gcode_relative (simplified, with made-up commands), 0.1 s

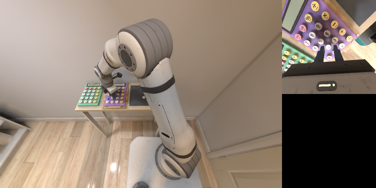R 415 365 63, 1 1 -100, -68 -73 -1, 28. Camera -2 152 628, 62 2 -79, 3 -100 0

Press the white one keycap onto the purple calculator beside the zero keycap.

G91 G1 X2.2 Y-17.6 Z1.3 A0.0 B0.0 C1.2 S27.8
